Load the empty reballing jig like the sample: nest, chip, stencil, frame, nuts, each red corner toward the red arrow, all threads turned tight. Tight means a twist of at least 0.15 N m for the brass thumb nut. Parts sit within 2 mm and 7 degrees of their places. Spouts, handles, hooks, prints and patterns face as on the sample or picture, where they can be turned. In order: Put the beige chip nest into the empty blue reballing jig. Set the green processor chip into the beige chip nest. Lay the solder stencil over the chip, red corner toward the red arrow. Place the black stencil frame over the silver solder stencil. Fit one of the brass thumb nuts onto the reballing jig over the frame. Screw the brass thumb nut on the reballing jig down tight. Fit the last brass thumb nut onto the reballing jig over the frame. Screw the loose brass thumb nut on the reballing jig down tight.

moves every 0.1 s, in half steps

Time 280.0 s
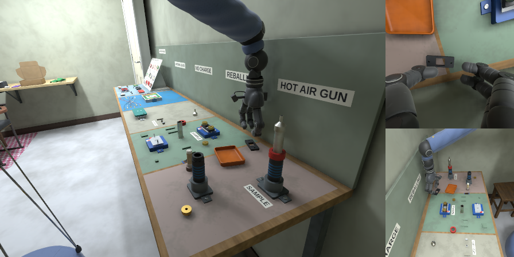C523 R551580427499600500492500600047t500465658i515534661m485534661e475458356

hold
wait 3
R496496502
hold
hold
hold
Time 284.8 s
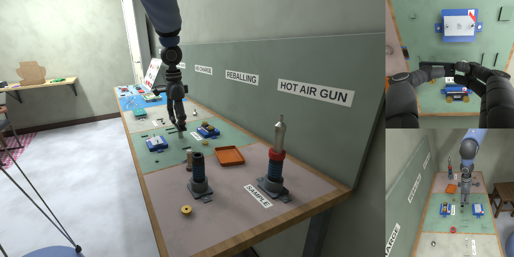C523 R477571435501600500467500594018t500478658i515519660m485519660e476445335

R388496513500490502500
R396508514500494502500e501510526
R410522512500496502500
R445534506
R476540501
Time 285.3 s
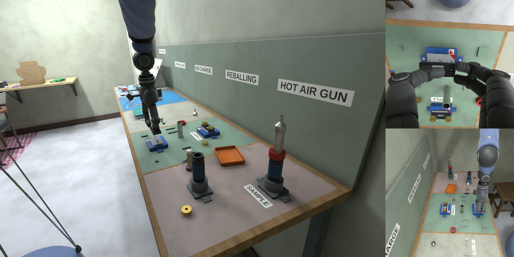C523 R453576437501600500462500592018t500478658i515519660m485519660e477448341

R494522501
R498506500
hold
hold
R498500502
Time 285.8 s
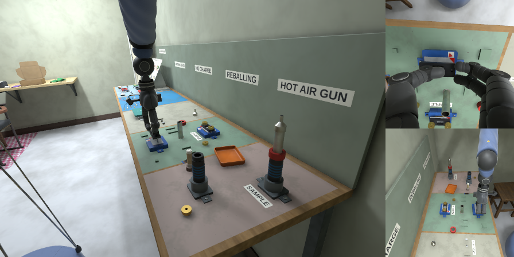C523 R452579437500600500462500592018t500478658i515519660m485519660e477451342

R500504502
R500506502
R500504502
hold
hold
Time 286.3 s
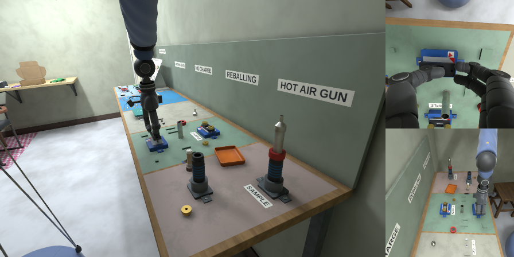C523 R453581438500600500462500592018t500478658i515519660m485519660e477452342

R496498500
hold
hold
hold
R498506502
R498516502
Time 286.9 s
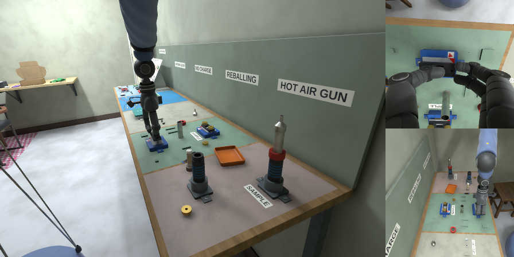C523 R453582438500600500462500592018t500478658i515519660m485519660e477452342

R498518500
R496510500
R496504500
hold
hold
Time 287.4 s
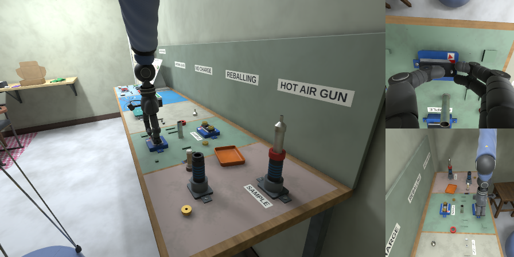C523 R452585438500600500462500592018t500478658i515519660m485519660e477454343

Rt500503499i500497498m500498499
Rt500501500i500499500m500499500
Rt500499500i500501500m500501500
Rt500497500i500502500m500502500
Ri500503500m500503500
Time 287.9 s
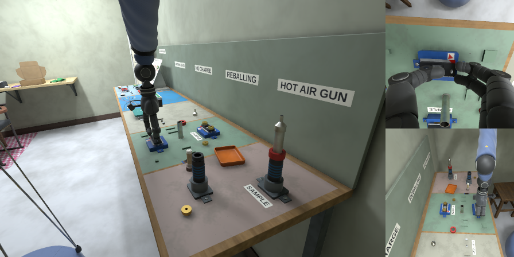C523 R452585438500600500462500592020t500478658i515520660m485521660e477454343

hold
hold
Rt500497501
R498494500
R498478500500498500500t500496501
R502462498500494500500
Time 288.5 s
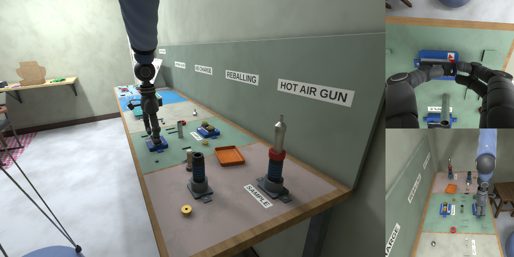C523 R452583438500600500461500592025t500475659i515522660m485522660e477454343

R523454497500476500500t500499500e499462490
R545456493500452500500t500502500e500454482
R559470491500434500500e501464478
R562486489500424500500e500474482
R562498487500420500500e497480492
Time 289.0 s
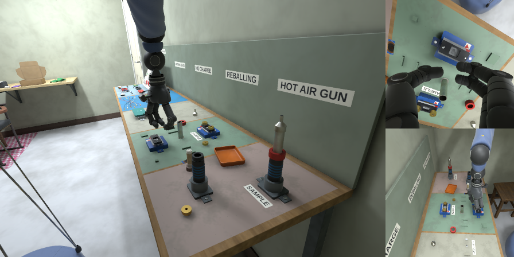C523 R464575435499600500424500565024t500476659i515522660m485523660e477444338

R564496489500416498500e497476492
R564494489500416498500e498478496
R564490489500416498500e498472498
R562496487500416498500e498478500
R562498487500416498500e498484504
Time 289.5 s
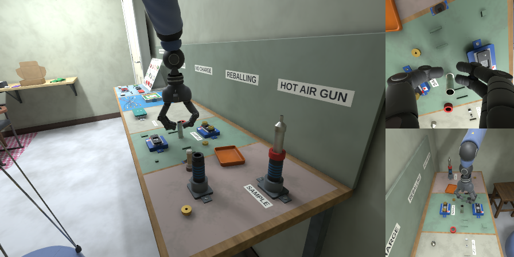C523 R482574432500600499400500493024t500476659i515522660m485523660e476436337

R564494489502416498500e497480508
R564496487500416500500
R572498486500422498500e500506498
R578504487500432498500e502520496
R556522486500458498500
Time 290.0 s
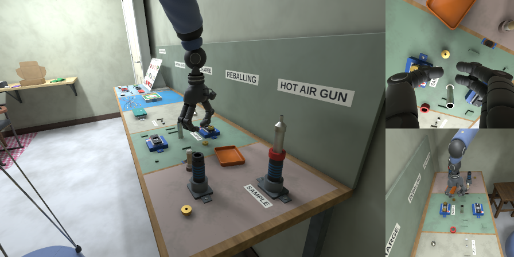C523 R499575429500600500427500432024t500476659i515522660m485523660e475434338

R529530495500482498500
R504524498
R498506502
hold
hold
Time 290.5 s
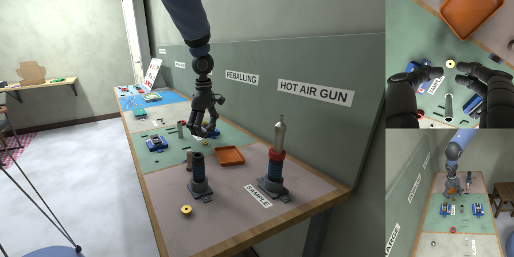C523 R506580427500600500437500423024t500476659i515522660m485523660e476437339

R496512498t500498500i500503500m500502500
R496530498
R496538498t500498500m500502500
R498534500
R496526500
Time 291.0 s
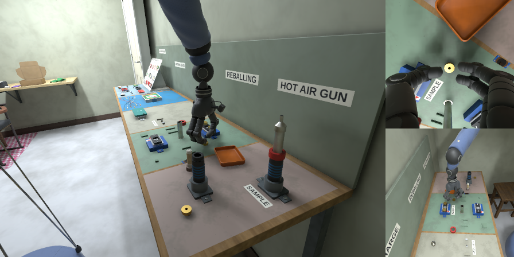C523 R506587427500600499437500423028t500474659i515525660m485525660e476442340

R496516502
hold
R498500500
hold
hold
Rt500505500i500495500m500496500
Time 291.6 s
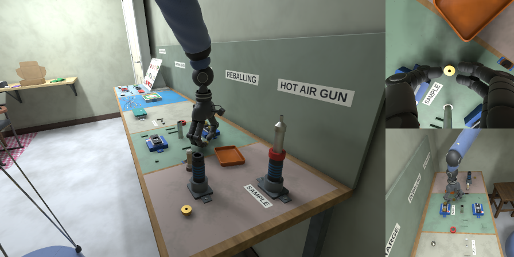C523 R506590427500600500437500423028t500474659i515525660m485525660e476444340

Rt500506500m500495500
Ri500495500m500495500
Rt500503500i500494500m500495500
Rt500502500i500494500m500495500
Rt500503500i500494500m500495500
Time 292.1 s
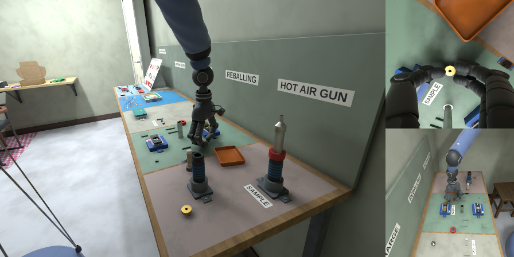C523 R506590427500600500437500423014t500480659i515517661m485518660e476444340

Rt500504500i500494500m500495500
Rt500499499i500494499m500500499
Ri500493499m500500499
Rt500501499i500498499m500499499
Rt500504498i500499498m500497499
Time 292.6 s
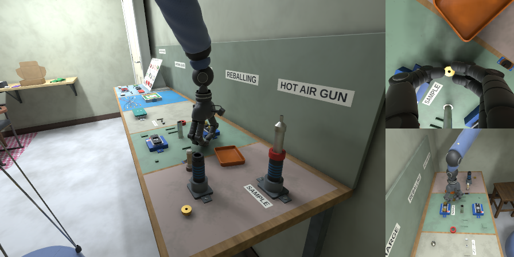C523 R506590427500600500437500423012t500479659i515511661m485516660e476444340

Rt500506498i500498498m500495499
Rm500495498
hold
hold
hold
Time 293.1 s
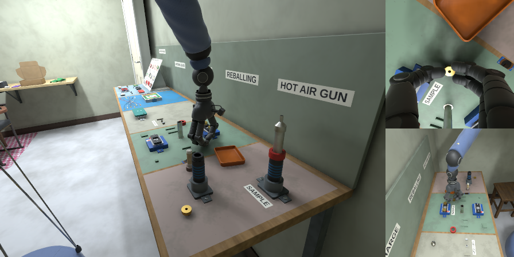C523 R506590427500600500437500423012t500480659i515512660m485517661e476444340

R496478500
R492458501500494500500
R471446509500472500500e499478492
R446444514500448500500e499480492
R438454513500430500500e496470498
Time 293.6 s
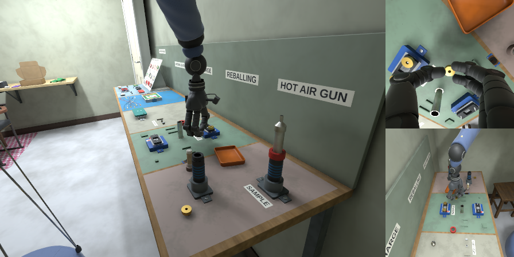C523 R498579429500600500459500409012t500480659i515512660m485517661e476438338

R440466513500420500500t500506497m500494497
R442472515500416500500t500507496i500497498e496476516
R442474513500414500500m500493496e500494504
R440478513500416502500
R440482511500416502500
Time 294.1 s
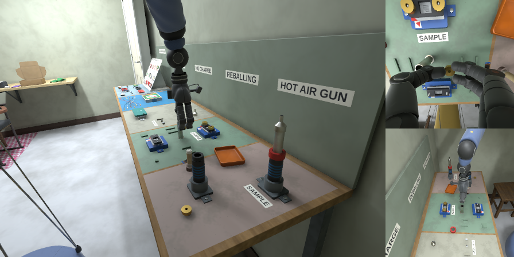C523 R483573432500600500536500407012t500480659i515512660m485517661e475431339

R442482515500416500500
R440486513500414500500e496486520
R438488513500416500500e499502510
R438492513500416500500e498498518
R438494513500416502500e495486530
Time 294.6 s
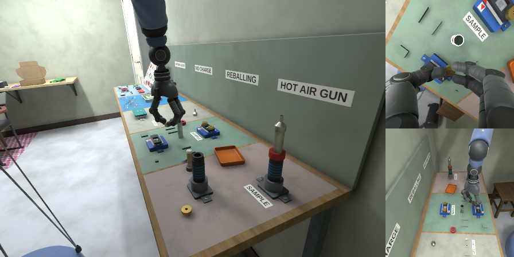C523 R467570435501600500592499460012t500480659i515512660m485517661e474426344

R438496515500418502500e494484534
R429508518500424500500
R428520516500436500500
R451534508500462500500
R477536505
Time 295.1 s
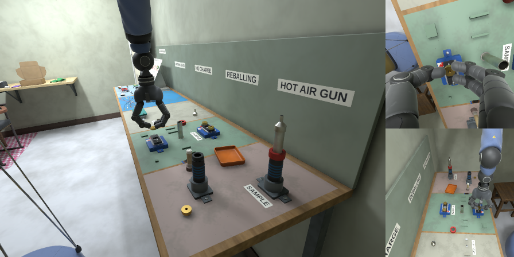C523 R452576439501600500599499514012t500480659i515512660m485517661e472425354

R496524502i500498499
R498506500500500502500t500506497i500499500m500494497
hold
hold
R496500502
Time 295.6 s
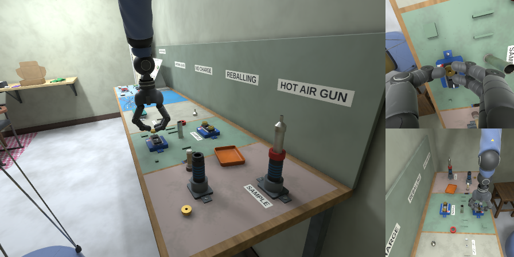C523 R452578439500600500599500514012t500480659i515512661m485517661e473427355

R496506502
R496508502
R498506502
R498502500
hold
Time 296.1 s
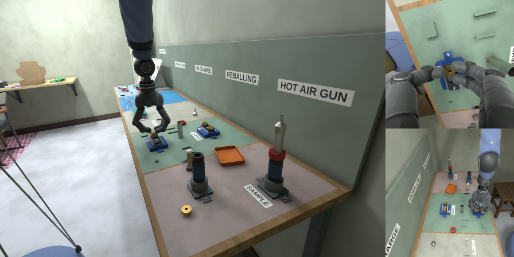C523 R452580439500600500599501514012t500480659i515512661m485517661e473429356

hold
hold
R496500502500504498500t500508496i500497499m500491496
R496502502500510498500t500510495i500495498m500490495
R498502500500518500500t500510494m500489494
R498502500500528500500t500511493i500493496m500488493
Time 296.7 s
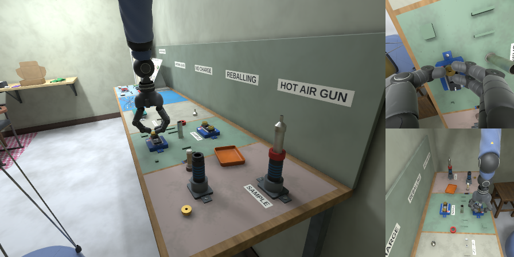C523 R452581439500600500600500507011t500481659i515512661m485517661e473430355

R498502500500556500500t500510494i500494497m500489494e505524489
R496502500500586500500t500511493i500493496m500487493
R496502500500598500500t500512493i500492496
R496502500500598500500t500513492m500486492e506532487
R496502500498598500500
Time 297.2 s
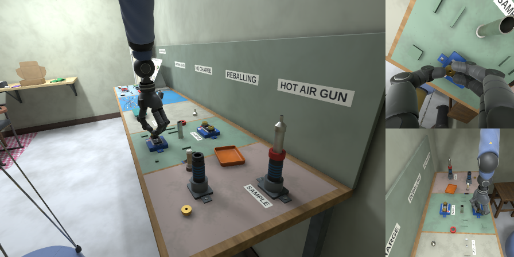C523 R452581439500600500579500438011t500481659i515512661m485517661e475436351

R494502499498598500500
R494502501500598500500
R494502501500598500500e506536481
R494502501500598500500
R492502501500600502500e504534484
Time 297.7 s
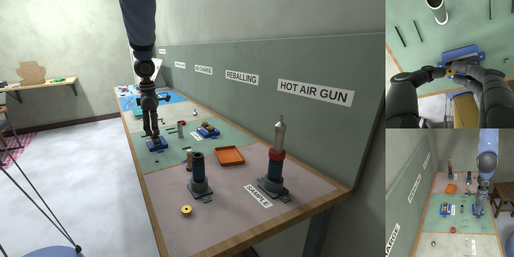C523 R453581439501600500500500400011t500481659i515513661m485518661e476444347

R492500503500598502500e504530486
R492500503500596500500e501532492
R492500503500598500500e501530490
R491500505500598500500i500490494m500487494
R493500505500598502500
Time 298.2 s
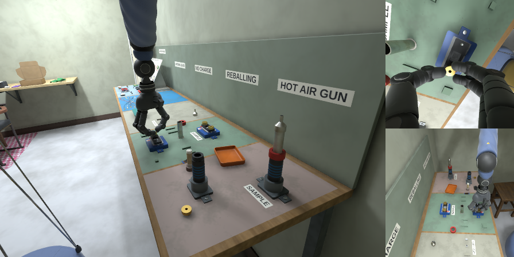C523 R453581438500600500427500432011t500481659i515512661m485517661e476451344

R493500507500598500500
R493500507500598500500e500530496
R493500507500598500500e500524498
R495500507500598502500e499528494
R495500507500598502500e501530492
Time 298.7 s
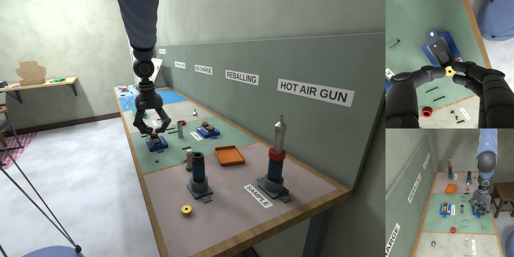C523 R452581438501600500401501515011t500481659i515512661m485517661e477457341

R497500508500598500500e499530494
R497500508500598500500e499532494
R499500508500598500500e498526496
R499500508500600500500e499526494
R499500506500600500500e499524494
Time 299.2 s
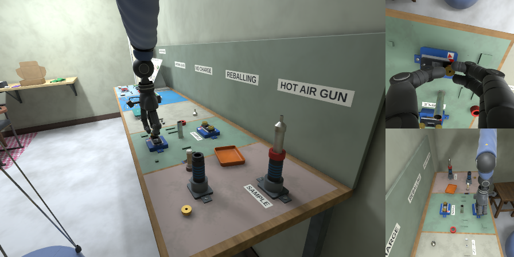C523 R452581438500600500451500587011t500480659i515512661m485517661e476464340

R499500506500598500500
R499500506500596500500
R500500504500598500500e499520492
R500500504500598500500
R500500504500600500500
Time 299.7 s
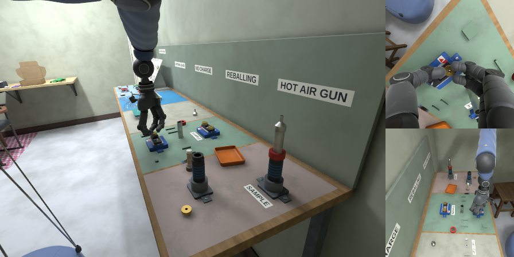C523 R452581439500600500538500592011t500480659i515512661m485517661e476469339

R500500502500598500500e497524490
R500500502500594500500
R500500502500562500500
R498500502502524500500
hold
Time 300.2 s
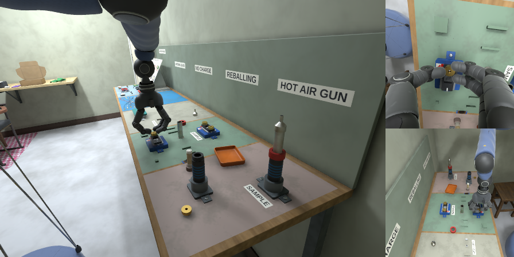C523 R452581439500600500590500543011t500480659i515512661m485517661e475473338

R498500500500500500500
Rt500511494i500493495m500491495
R498500500500498500500t500504498i500497498m500496498e502486500
R498500500500494500500t500499500i500501500m500501500e502480500
R498500498500490500500t500498500i500502500m500502500e502480500
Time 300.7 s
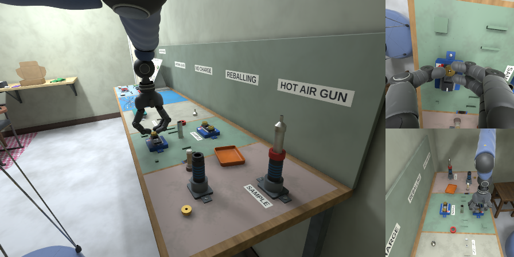C523 R452581439500600500589500545012t500480659i515512661m485517660e476470339

R498500498500482500500t500496500i500504500m500504500e502478500
R498498498500454500500t500495500i500505500m500505500
R500496500500424498500t500496500i500511500m500504500e502480504
R498498500502408498500t500499500i500508500
R498496500502404500500e502478502
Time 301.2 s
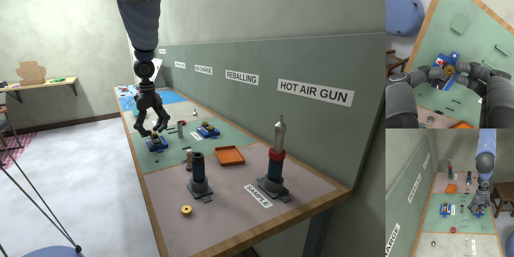C523 R452582439500600500556500583025t500475659i515522661m485522661e476465339

R498496502500402500500i500501500
R498496502500402500500
R496498502500404500500e501480508
R496498500500404500500
R496496500500404500500
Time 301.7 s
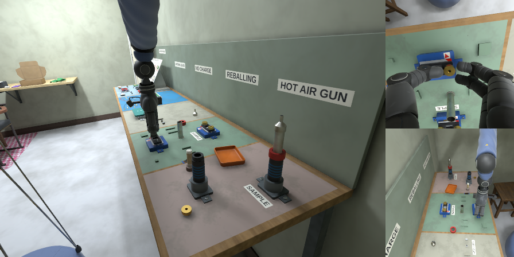C523 R452582439500600500469500595025t500475659i515523661m485522661e477459342

R498494502500404500500
R498498502500404500500e501478510
R498498500500404500500
R498498500502404498500
R496500500502406500500e500478504
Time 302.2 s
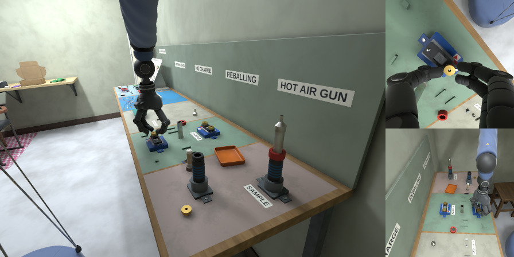C523 R452582439500600500406500535025t500475659i515523661m485522661e477453343

R498496500500410500500
R500496502500410498500e499490506
R496498502500406500500
R496498500500404500500
R498498500500404500500
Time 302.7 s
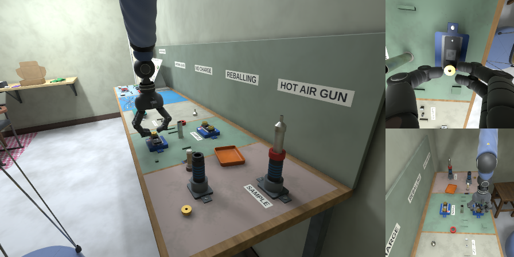C523 R452582439500600500413500451025t500475659i515523661m485522661e476448346

R498496502502404500500
R498496502502404500500e497474510
R498498500500404498500
R498496500500404498500
R498496502500402500500
